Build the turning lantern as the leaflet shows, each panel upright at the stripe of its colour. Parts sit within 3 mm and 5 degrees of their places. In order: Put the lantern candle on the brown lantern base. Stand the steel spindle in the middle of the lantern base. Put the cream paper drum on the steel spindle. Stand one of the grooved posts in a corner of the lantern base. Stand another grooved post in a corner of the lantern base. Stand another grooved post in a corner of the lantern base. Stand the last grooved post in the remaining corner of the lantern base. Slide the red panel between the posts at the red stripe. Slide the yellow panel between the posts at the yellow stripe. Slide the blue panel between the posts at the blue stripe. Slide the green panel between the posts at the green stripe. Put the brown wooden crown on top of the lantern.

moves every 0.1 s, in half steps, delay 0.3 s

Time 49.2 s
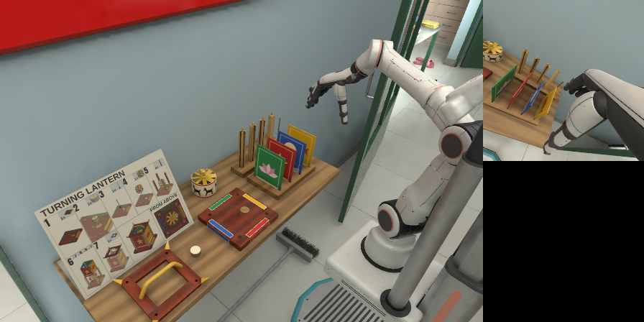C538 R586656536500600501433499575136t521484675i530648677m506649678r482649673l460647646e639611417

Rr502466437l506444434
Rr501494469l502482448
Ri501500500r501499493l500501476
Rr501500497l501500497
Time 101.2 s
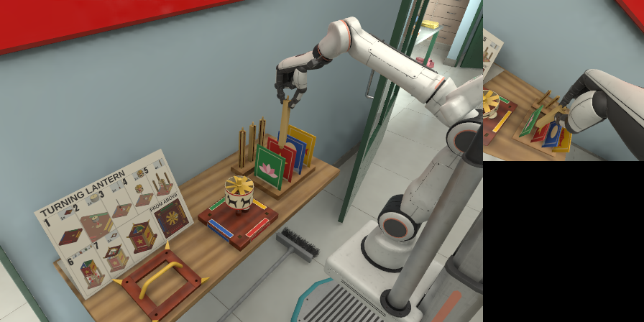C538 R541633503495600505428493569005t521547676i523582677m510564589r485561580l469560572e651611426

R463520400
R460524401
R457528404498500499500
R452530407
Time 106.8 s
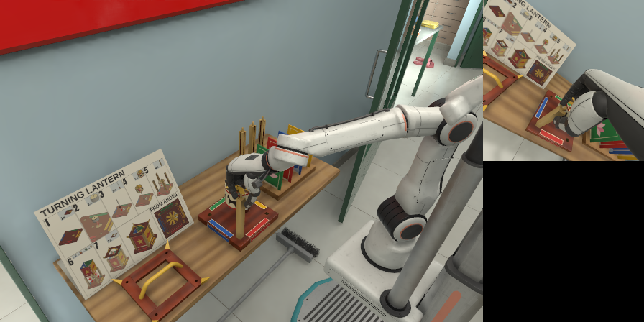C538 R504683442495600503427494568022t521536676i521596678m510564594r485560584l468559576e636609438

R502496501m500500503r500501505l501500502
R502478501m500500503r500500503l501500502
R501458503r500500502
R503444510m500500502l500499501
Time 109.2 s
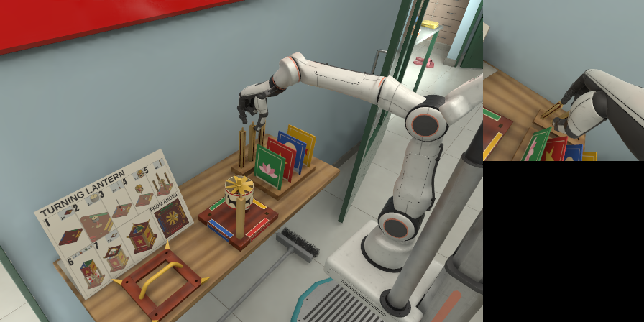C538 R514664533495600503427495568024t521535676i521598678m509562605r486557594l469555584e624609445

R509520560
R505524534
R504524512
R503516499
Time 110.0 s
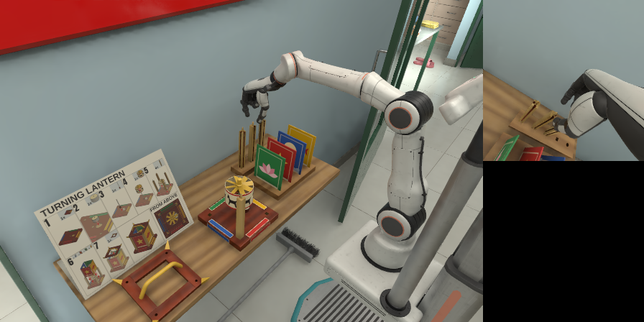C538 R516671550495600504427494568024t522535676i521598678m509562605r486557594l469555584e618611454

hold
hold
R501498496
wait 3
R503512499500502500500t500504500i500496500
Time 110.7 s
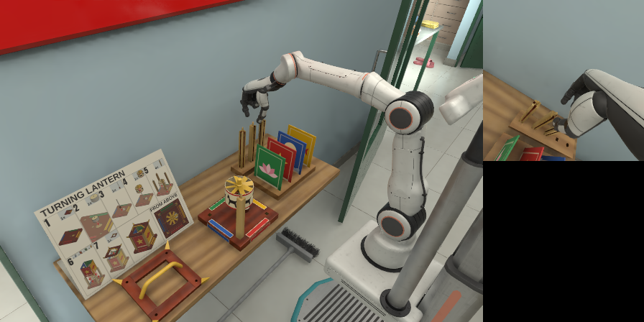C538 R516671550495600504427494568024t522535676i521598678m509562605r486557594l469555584e618611453

R503526499
R503540499i500496500
R504542499t500503500i500495500
R504536499
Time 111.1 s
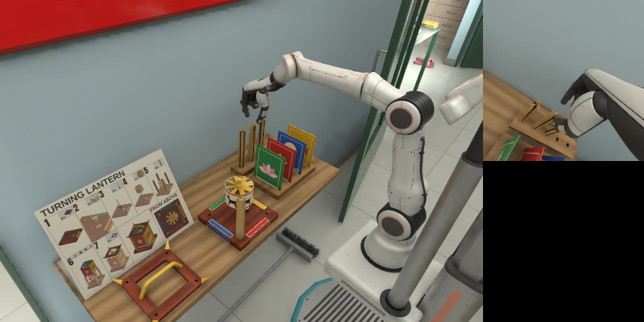C538 R516673550495600504428494569021t522537676i522597678m509562605r486557594l469555584e618611453

R503524499t500503500i500495500
R503512499t500503500i500495500
Rt499503500i500495500
Rt499503500i500495500
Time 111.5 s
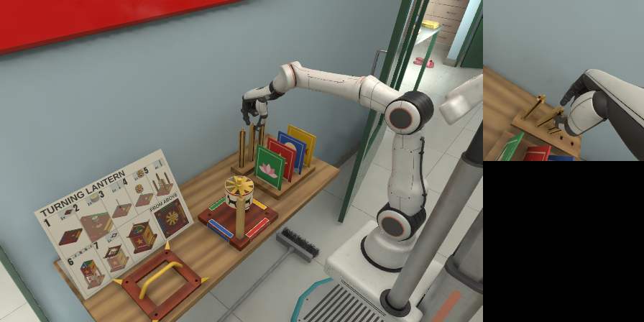C538 R516682550495600504428494569014t522541676i522591678m509562605r486557594l469555584e618611454

Rt499503500i500495500
Rt500503500i500495500
Rt500504500i500494500
Rt501502500i501497499
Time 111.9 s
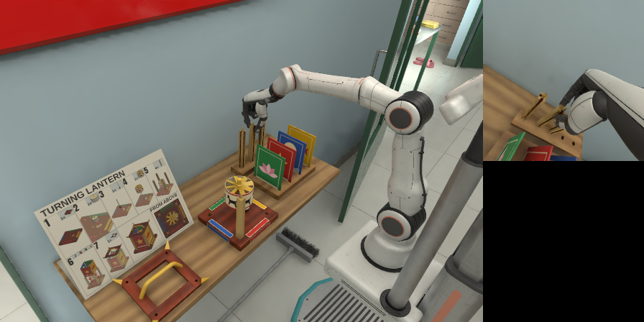C538 R516682550495600504428494569008t521544676i522586678m509562605r486557594l469555584e618611454

Rt501508498i501492497m500500497r500500497l501501498
R501494498t501513496i502487495m500499495r500500496l501501496
R501488498t501514496i502486495r500500496
R503478499t501515496i502485495m500500495r500500496l501501496
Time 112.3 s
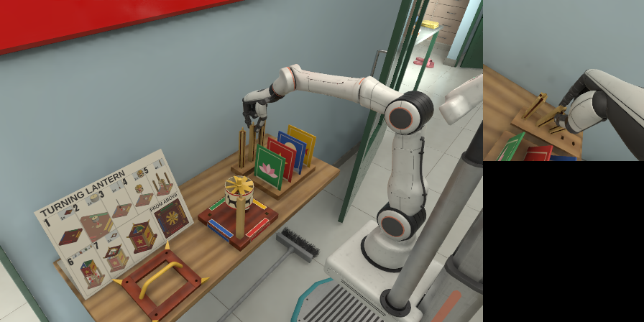C538 R516682550495600504428494569006t521545677i523582678m509562605r486557593l470556584e618611454

R502472501m500500495r500500496l501501497
R502468501t502515496r500500496l501501497
R503470499m500500496r500501496l500501497
R503476499m500500496r500501496l500501497
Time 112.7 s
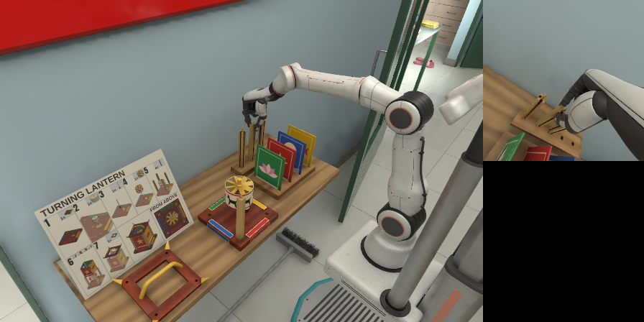C538 R516679550495600504428494569004t521546676i523581678m509562599r486557588l470557579e618611453

R503484499
R503494499m500500496r499501497l500501497
hold
Rm500501497r499502498l500501498
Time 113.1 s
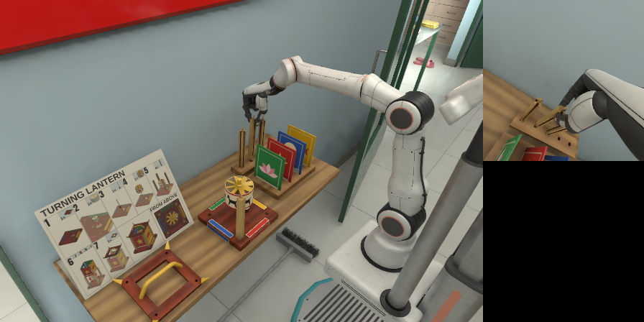C538 R516674550495600504428494569004t521546676i523581678m509562594r486558583l470558575e618611453

hold
R503494499m500502498r500502498l500500499
R503472499
R503446499
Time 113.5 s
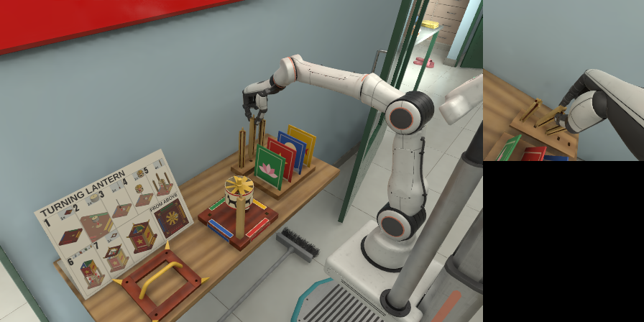C538 R516674550495600504428494569005t521546676i523581678m509563590r486560580l469560573e618611453

R503422497
R502410494
R502398488
R504394482
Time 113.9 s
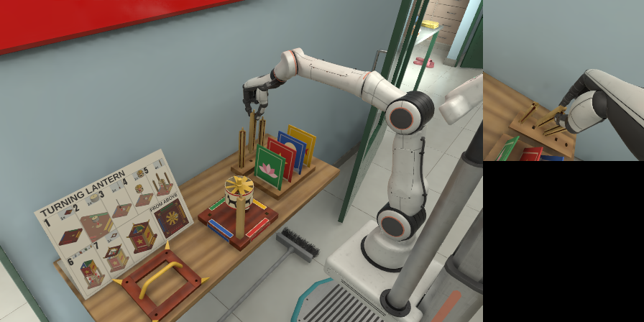C538 R516661549495600504428493569005t521546676i523581678m509564589r486560579l469559572e618611453

R508394471500502500500
R509404456
R506430434
R503460414
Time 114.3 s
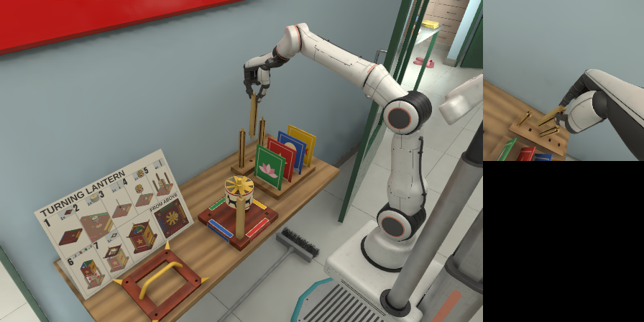C538 R517639544495600505428493569005t521546676i523581678m509564589r486560579l469559572e617612454

R497490399
R488508394499500497500
R471514396
R457510404
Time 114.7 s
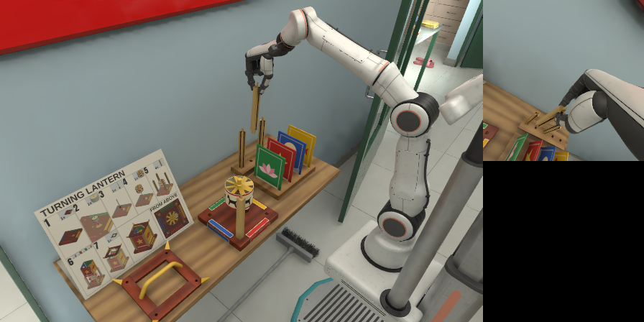C538 R516632525495600505429493570005t521546676i523581678m509564589r486560579l469559572e622610446

R447504409496500499500
R438498411
R432498415498500499500
R432500417
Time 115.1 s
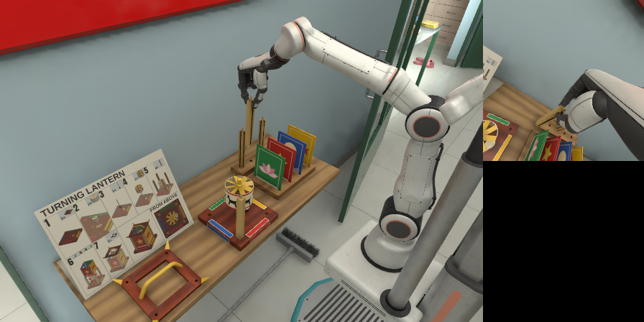C538 R508634506496600504429494570005t521546676i523581678m509564589r486560579l469559572e624609442

R432502417
R435510420497500501500
R438528423
R445548428
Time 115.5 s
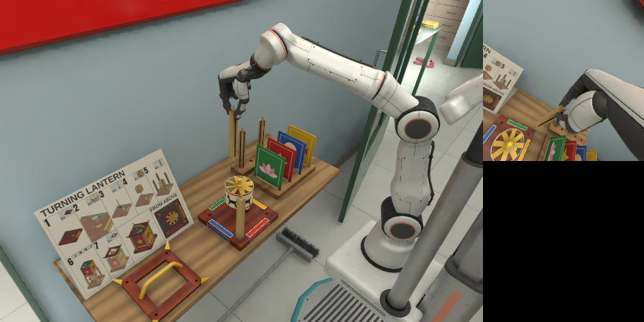C538 R491634485497600504429495570005t521546676i523581678m509564589r486560579l469559572e615611442

R457570442
R468588457
R482596473
R490598482
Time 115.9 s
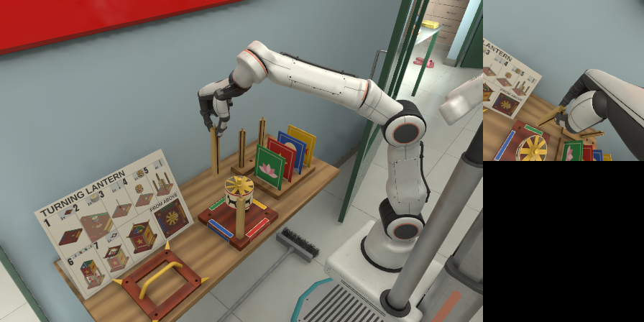C538 R479647471497600503429496571005t521546676i523581678m509564589r486560579l469559572e607613440

R497590490
R501576496
R504556499
R504540501
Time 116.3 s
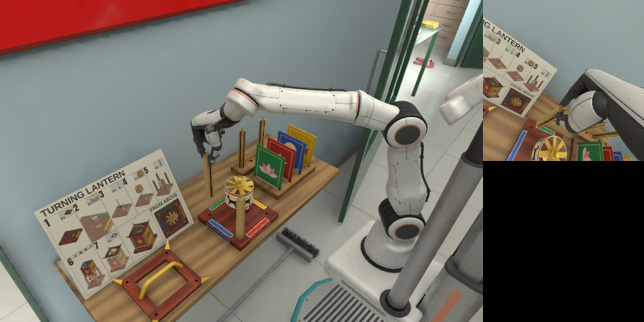C538 R476666467497600503429496571005t521546676i523581678m509564589r486560579l469559572e608612439

R504520501500500500500
hold
R502498501
hold
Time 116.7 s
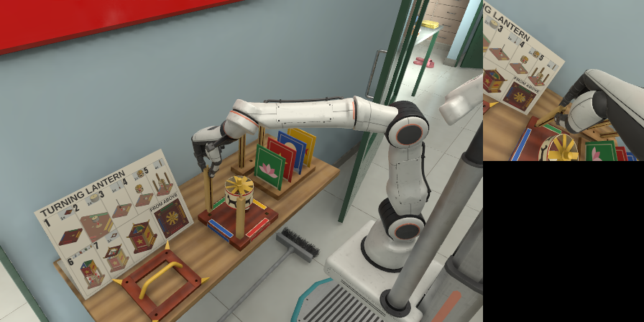C538 R476676467497600503429496571005t521546676i523581678m509564589r486560579l469559572e608612439

Rt503516496i502487496r499501500
hold
R504496501
hold
hold
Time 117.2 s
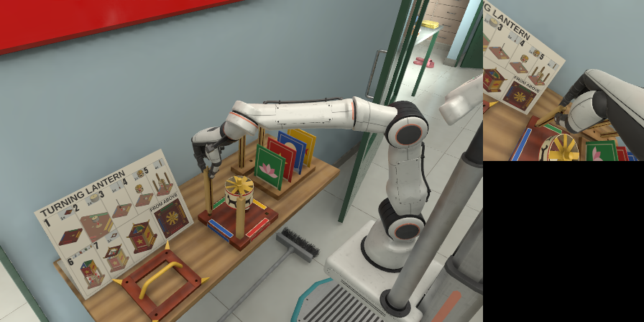C538 R476676467497600503429496571005t522547676i522582678m509564589r485561579l469559572e608612439

hold
R504502501499498502500t502514496i503485495
R504504499501496503500
R504508499
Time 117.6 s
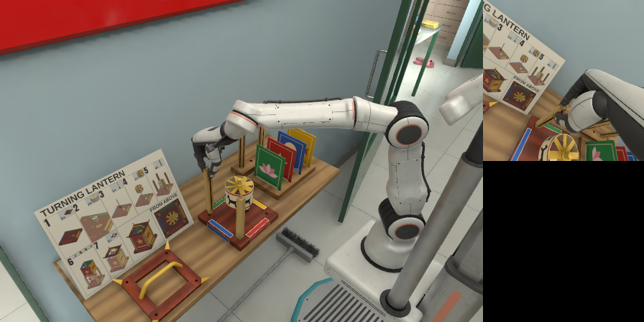C538 R476676467497600503429496570005t522547676i522583678m509564589r485561579l469559572e608612439

R504508499501498503500
R504512501
R504514501
R502516501
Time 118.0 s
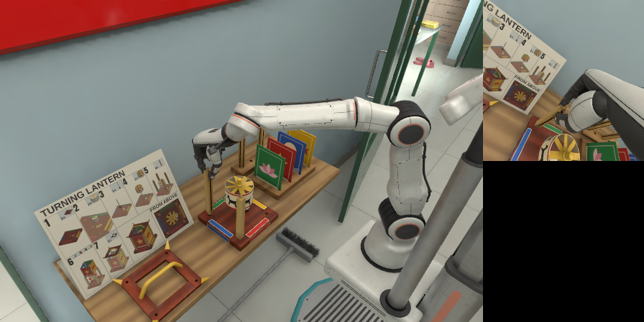C538 R476678467495600503428494569005t522547676i523582678m509564589r485561579l469559572e610612439

R502516501
R502514501
R502510501
hold
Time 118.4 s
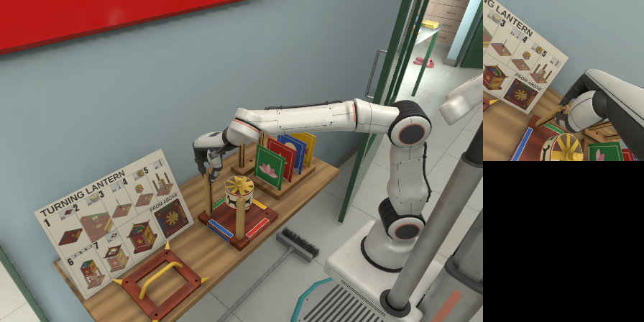C538 R476682467495600503428494569005t522547676i523582678m509564589r485561579l469559572e610612439

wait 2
R504500501t501507498i500492498
Rt500499500i500499500
Ri500501500
R503500499t500499500i500502500
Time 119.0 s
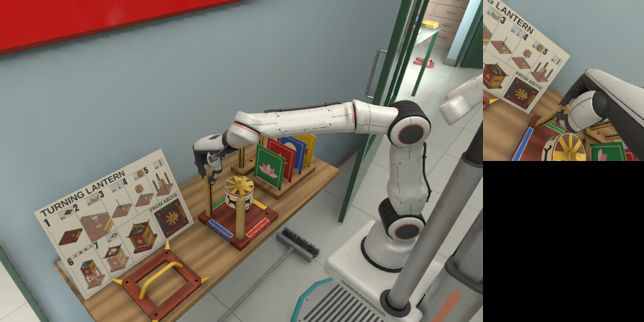C538 R476683467495600503428494569005t522547676i523582678m509564589r485561579l469559572e610612439

Rt500499500i500502500
Rt500497500i500503500
R502498501t500492500i499510499m500498506r500497504l501498504
Rt500489500i499513499m500499505r501496505
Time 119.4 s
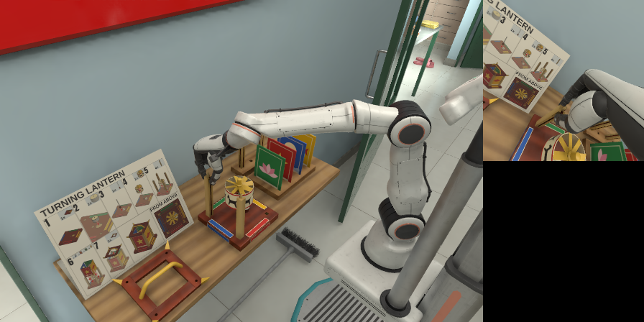C538 R476683467495600503428494569008t521545677i523585679m509564589r485561579l469559572e610612439

Rt500493500m499498510r500499507l501497508
Ri499505500m499500506r500499504l500499505
Rm500501506r500500503l501499504
Rm500500503r500500503l501500502
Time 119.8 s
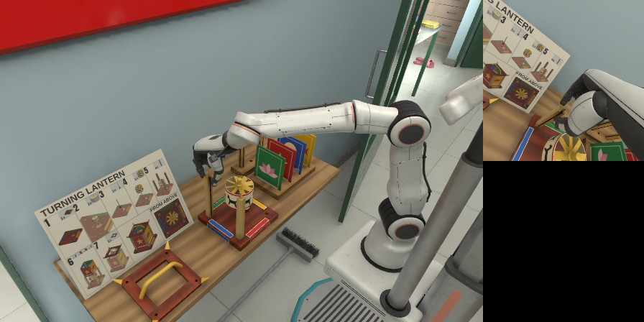C538 R476683467495600503428494569023t521535677i522597678m509563595r486558585l469557577e610612439

R502486501m500500503r500500503l501500502
R502466501m500500503r500500503l501500503
R504448506m500500503r500500503
R506438513m500500503r500500503l501500502
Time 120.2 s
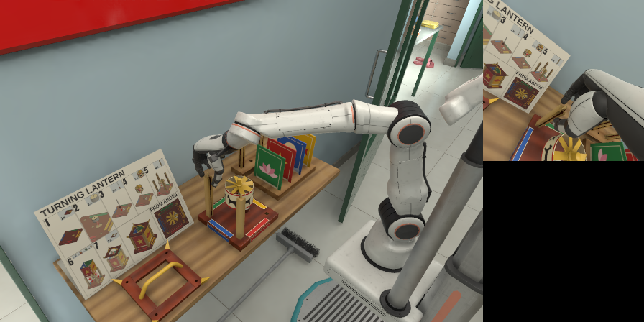C538 R476682467495600503428494569024t521535677i522599678m509562601r486558589l469556582e610612439

R516442533l500500501
R527456562r500499502
R536470585
R542482593
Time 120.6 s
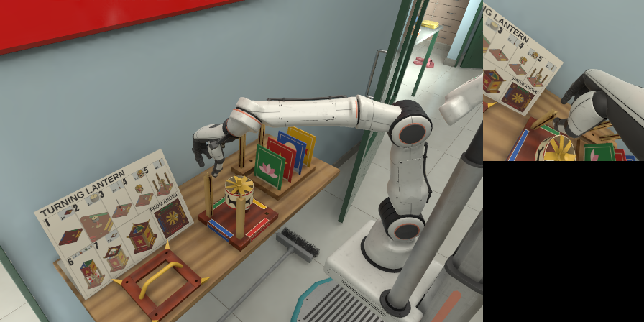C538 R478669473495600504428494569024t521535677i522599678m509562605r486558593l470556584e611611439

R545488594
R547490595
R545492594
R545492594
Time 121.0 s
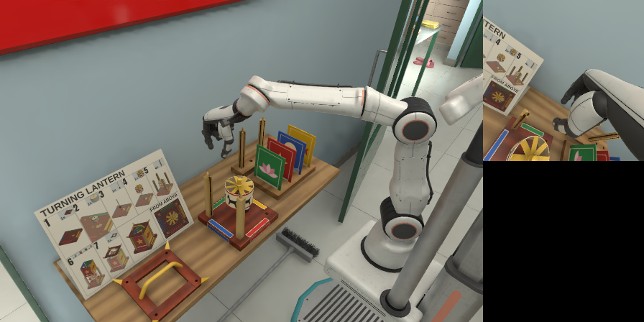C538 R486666490495600503428494569024t521535677i522599678m509562605r486557594l469556584e616610442

R545494596
R544496598
R542498597503500499500
R539500594
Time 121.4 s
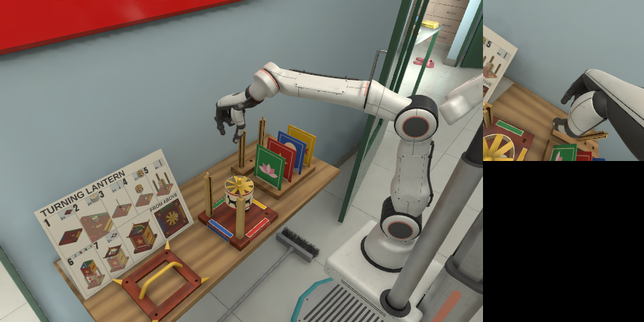C538 R496665514495600503427494569024t521535677i522599678m509562605r486557594l469556584e618610445

R534506584
R527514569
R518520546
R509524522
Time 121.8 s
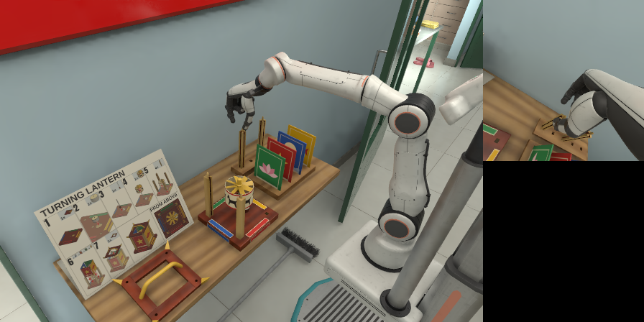C538 R503665532495600503427494568024t521535677i522599678m509562605r486557594l469556584e617611450

R504520506
R503508499
hold
hold
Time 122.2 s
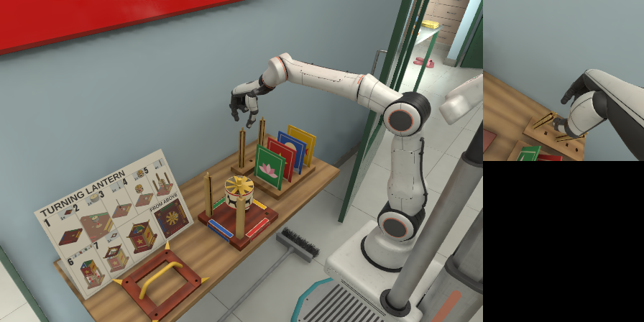C538 R505670539495600504427494568024t521535677i522599678m509562605r486557594l469556584e616612452

R503498499
hold
hold
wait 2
R501512496t500505500i500495500
